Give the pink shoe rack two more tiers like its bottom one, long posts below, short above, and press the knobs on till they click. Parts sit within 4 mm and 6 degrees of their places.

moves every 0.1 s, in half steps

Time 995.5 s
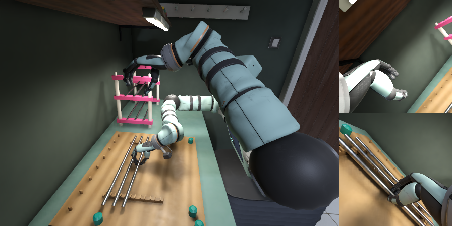C525 R474622379479598502403479508009t513531604i518553606m504553606e508581452 L479533359459590510588543478040t513489605i517436605m504435606e540536286

Rt499507498i500496499m500496498
Ri500496499m500496498
hold
R502486502i499495499m500496499
R502476502
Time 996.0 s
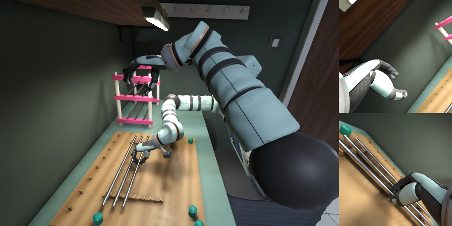C525 R473620379479598502403479508008t512531605i518552606m503552605e508581452 L479533359459590510588543478040t513489605i517436605m504435606e540536286

R504464502
R504458502
R502470502
hold
hold
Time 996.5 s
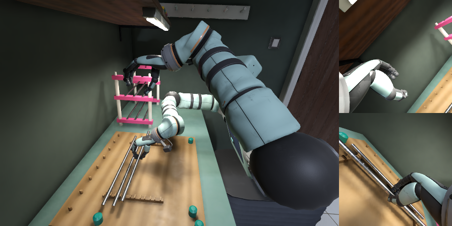C525 R473614379479598502403479508008t512531605i517552606m503552606e509576452 L479533359459590510588543478040t513489605i517436605m504435606e540536286

hold
hold
R505482518
R505466538
R508450553500500502500
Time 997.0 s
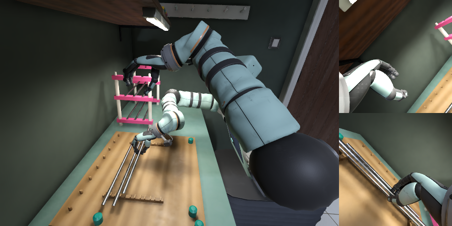C525 R474611383479598501403479508008t512531605i517552606m503552606e509574456 L479533359459590511588543478040t513489605i517436605m504435606e540536286

R514436559
R519426564
R523420566502500502500
R527418566
R529418566500500502500e528464560
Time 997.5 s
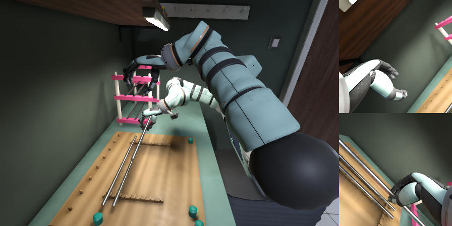C525 R479589402477597501403476507008t512531605i517552606m503552606e514561473 L479533359459590510588543478040t513489605i517436605m504435606e540536286

R529418566500500504500
R527418568
R527416568502500502500
R527416568500500504500
R527420568500500504500
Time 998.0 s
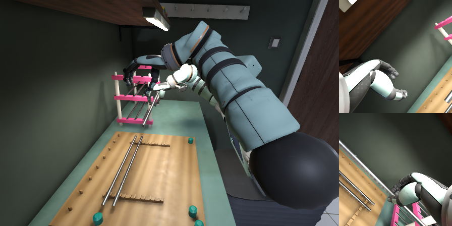C525 R486568421473596501404473507008t512531605i517552606m503552606e525551490 L479533359459590510588543478040t513489605i517436605m504435606e540536286

R525422572502500504500
R523422574e544494551
R520426576500500502500
R516432579500500504500
R512436583502500504500
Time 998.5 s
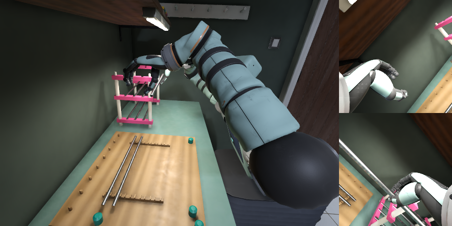C525 R490548442470595500405470506008t512531605i517552606m503552606e539548504 L479533360459590510588543478040t513489605i517436605m504435606e540536286

R506442587502500504500
R499448590500500504500
R491458596500500504500
R483468597502500506500e526532530
R473480596502500506500e518536525
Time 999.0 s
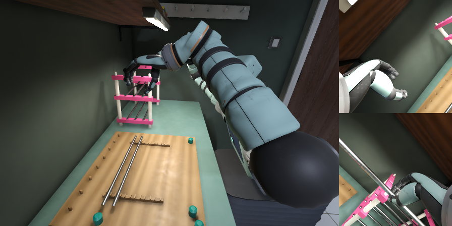C525 R487537468466594500406466506008t512531605i517552606m503552606e550553514 L479533360459590510588543478040t513489605i517436605m504435606e540536286

R465490596502500504500e514536521
R459498593502500504500
R451504589502500504500
R446508584502500504500
R442510580500500504500
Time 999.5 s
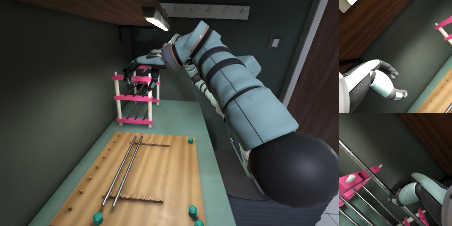C525 R473538494463593500407463505008t512531605i517552606m503552606e553561518 L479533360459590510588543478040t513489605i517436605m504435606e540536286

R434510575500500504500
R429508571502500504500
R423502565502502504500
R421496558502502504500
R429496545502500504500
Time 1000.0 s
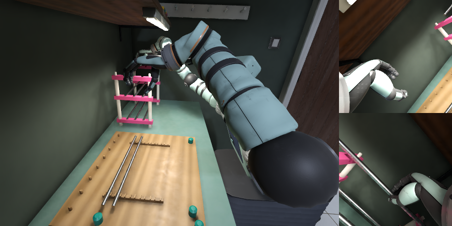C525 R452540513461592499408461505008t512531605i517552606m503552606e541563512 L479533360459590510588543478040t513489605i517436605m504435606e540536286

R440496530502500504500
R457500517
R475504506
R490502499
hold
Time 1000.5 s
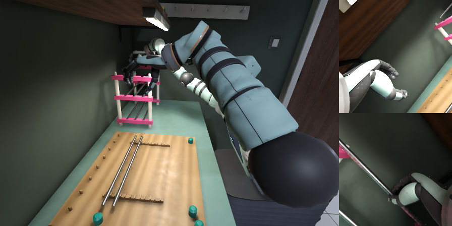C525 R443542518460592500409460505008t512531605i517552606m503552606e534561505 L479533360459590510588543478040t513489605i517436605m504435606e540536286

hold
hold
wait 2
R502496496
R502496494
hold
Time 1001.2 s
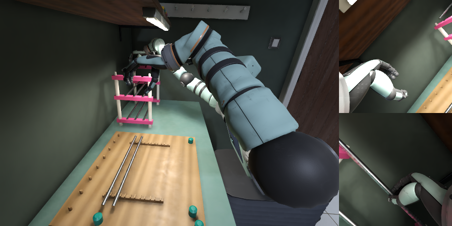C525 R443541517459591500409459505008t512531605i517552606m503552606e534561505 L479533360459590510588543478040t513489605i517436605m504435606e540536286

R504496496
hold
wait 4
R502502496
R502510496
R504518498
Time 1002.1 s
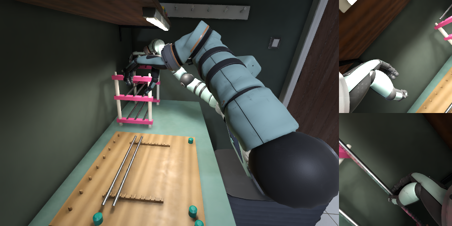C525 R443543516459591500409459505008t512531605i517552606m503552606e534562506 L479533360459590510588543478040t513489605i517436605m504435606e540536286

R504520500
R504516500
R502510498
R502508498
R502510498
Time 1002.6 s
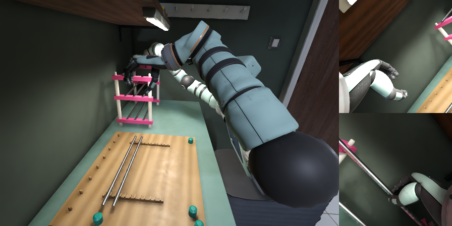C525 R443548517459591500409459505008t512531605i517552606m503552606e536566509 L479533360459590510588543478040t513489605i517436605m504435606e540536286

R504508498
R504504498
hold
R502498498
hold
R504496498
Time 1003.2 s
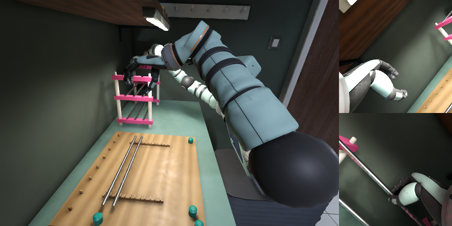C525 R443550517459591500409459505008t512531605i517552606m503552606e536568510 L479533360459590510588543478040t513489605i517436605m504435606e540536286

hold
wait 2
R502502498
R502506498
hold
R504498498
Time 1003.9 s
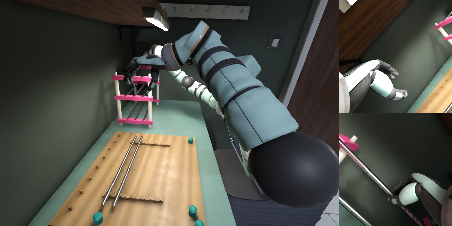C525 R443551517459591500409459505008t512531605i517552606m503552606e537568510 L479533360459590510588543478040t513489605i517436605m504435606e540536286

hold
hold
Rt499497500i500502500m500502500
Rt500498500
Rm500502500
Rt501498500i500502500m500502500
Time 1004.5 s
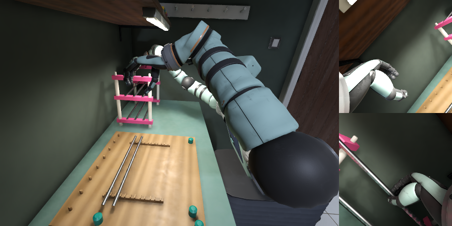C525 R443551517459591500409459505012t512529605i517553606m503554606e537568510 L479533360459590510588543478040t513489605i517436605m504435606e540536286

R502498498t500497500i500502500m500503500
Rt499497500i500502500
Rt498497500i500502500
Rt498497500
Rt499497500
Rt499497500
Rt500497500
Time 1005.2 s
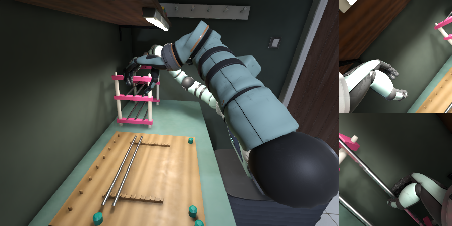C525 R443551517459591500409459505020t511524605i517556606m503556606e537569510 L479533360459590510588543478040t513489605i517436605m504435606e540536286

Rt500497500
R504494498t502500500
R504480498
R502464494t502501500
R504456476
R508454452500502498500
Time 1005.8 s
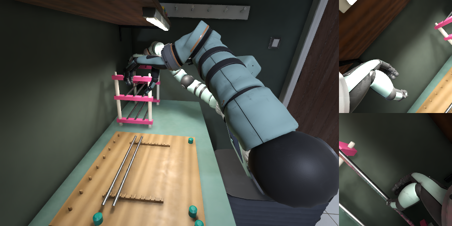C525 R443545515459591500409460505021t512522605i517556606m503556606e535565508 L479533360459590510588543478040t513489605i517436605m504435606e540536286

R511462427
R515470405500500498500
R516480397500500496500
R514486395500500494500
R514494395500500494500
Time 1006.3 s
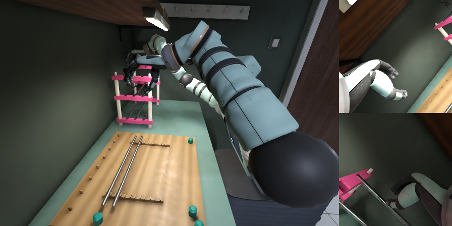C525 R446539490463593501407463506021t512522605i517556606m503556606e531561503 L479533360459590510588543478040t513489605i517436605m504435606e540536286

R514498393500500494500
R516502395498500494500
R516506397498500494500
R514516397498500494500
R513524399498502494500
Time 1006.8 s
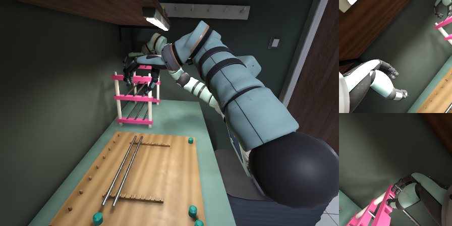C525 R450541461468595501406468506021t512522605i517556606m503556606e525559495 L479533360459590510588543478040t513489605i517436605m504435606e540536286

R513532403500502494500
R513542409500500494500
R512554417498500494500
R512566425498500494500
R510580441498500494500
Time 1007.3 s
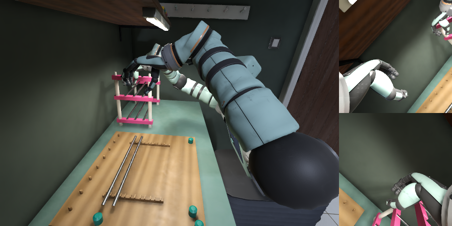C525 R453556436473596502404473508021t512522605i517556606m503556606e520561487 L479533359459590510588543478040t513489605i517436605m504435606e540536286

R507590454498500494500
R506594466500500494500
R506594474500500496500
R506588474498500496500
R506576472498500496500
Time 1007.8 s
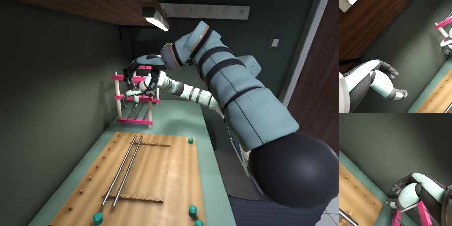C525 R455582426478597502403478508021t512522605i517556606m503556606e517572486 L479533360459590510588543478040t513489605i517436605m504435606e540536286

R506556472
R506536472500500498500
R505516482
hold
hold
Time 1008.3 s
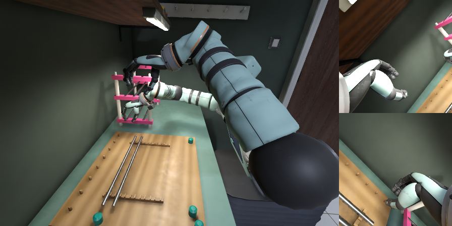C525 R456592420479598502403479508021t512522605i517556606m503556606e515577484 L479533359459590510588543478040t513489605i517436605m504435606e540536286

hold
hold
hold
R502496504
hold
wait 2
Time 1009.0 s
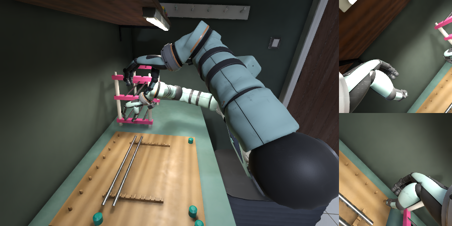C525 R455592421479598502403479508021t512522605i517556606m503556606e515577484 L479533359459590510588543478040t513489605i517436605m504435606e540536286

B497503500
B488511501
B477521502
B471526502
B473525502
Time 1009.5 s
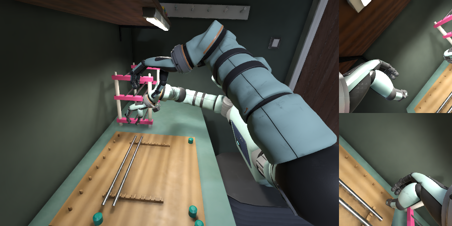C525 R463591412479598502403479508021t512522605i517556606m503556606e523576475 L487533351458590510588543478040t513489605i517436605m504435606e549536277

B482517501
hold
hold
hold
hold
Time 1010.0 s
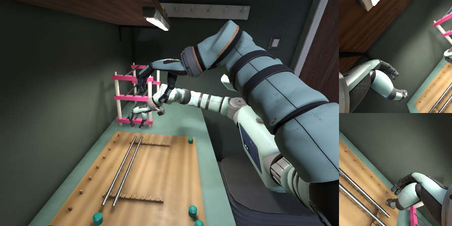C525 R466593408480598501402480508021t512522605i517556606m503556606e527577471 L490534347459591510588542478040t513489605i517436605m504435606e553536273

hold
hold
hold
hold
hold
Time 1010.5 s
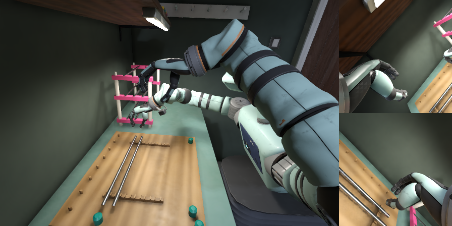C525 R467592407479598502402479508021t512522605i517556606m503556606e527577470 L491533346459590510588543478040t513489605i517436605m504435606e553536273

hold
R503506484
R501518466
R498528450
R497532438
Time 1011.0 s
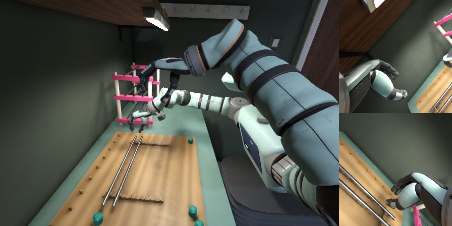C525 R467596400479598502402479508021t512522605i517556606m503556606e525578465 L492533346459590510588543478040t513489605i517436605m504435606e553536273

R495534429
R496534423
R497530434
R500528450
R500526470
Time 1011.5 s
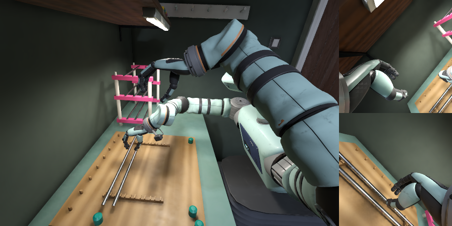C525 R465606381479598502402479508021t512522605i517556606m503556606e521583449 L492533345459590510588543478040t513489605i517436605m504435606e553536273

R501522488
R502510496
hold
R504496502
hold
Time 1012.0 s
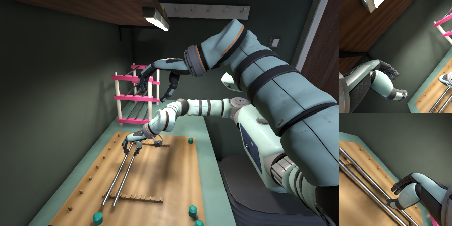C525 R465609379479598502403479508021t512522605i517556606m503556606e521585447 L492533346459590510588543478040t513489605i517436605m504435606e553536273

hold
R502512504
R502528504
R502540504
R502544502
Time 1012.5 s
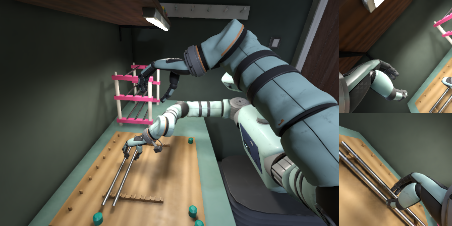C525 R465617380479598502402479508021t512522605i517556606m503556606e521588448 L491533346459590510588543478040t513489605i517436605m504435606e553536273

R504536502
R504524502
R502510502
hold
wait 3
Rt500504500i501497500m500497500
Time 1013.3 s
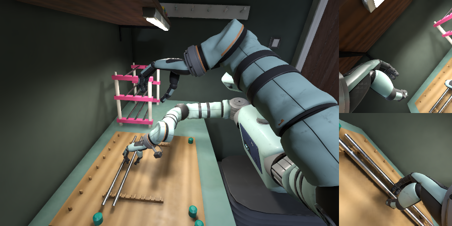C525 R465622380479598502403479508021t512522605i517556606m503556606e521592448 L491533346459590510588543478040t513489605i517436605m504435606e553536273

hold
Rt500504500
Rt500505500i500497500m500497500
Rt501505500
Rt501505500
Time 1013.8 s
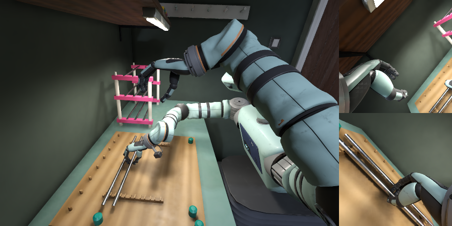C525 R465622380479598502403479508011t513528605i518552606m503552606e521592448 L492533346459590510588543478040t513489605i517436605m504435606e553536273

Rt501506499
Rt501507498m500498499
Rt500507498
Rt499507498m501496498
Rt499507498i499499499
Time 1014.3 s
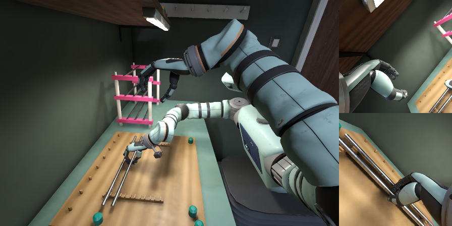C525 R465622380479598502403479508008t513532605i518553606m504552606e521592448 L491533346459590510588543478040t513489605i517436605m504435606e553536273

Rt499507498
R504494500
R504486500i500496499
R502476502
R502466502
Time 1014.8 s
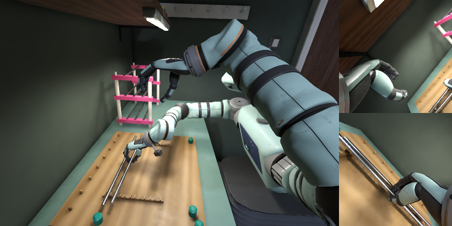C525 R465619380479598502402479508008t513532605i518553606m504553605e521591448 L491533346459590510588543478040t513489605i517436605m504435606e553536273

R504458502
R504470502
R502488502
hold
hold
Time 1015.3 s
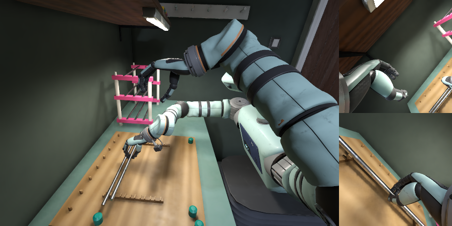C525 R465614380479598502403479508008t512532605i518553606m504552605e521588448 L491533346459590510588543478040t513489605i517436605m504435606e553536273

hold
hold
R509484521
R513468539
R526456552500500502500e508478551
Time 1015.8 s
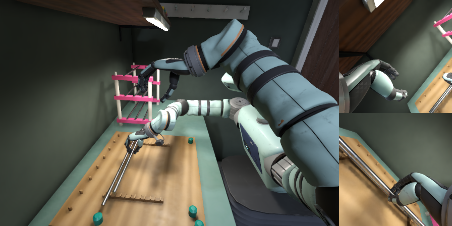C525 R467610385479598502403479508008t512532605i518553606m504552605e521587452 L491533346459590510588543478040t513489605i517436605m504435606e553536273

R540446559e512470559
R550438562500500502500e517466563
R558432562500500502500
R562430563502502502500
R560430563502502502500
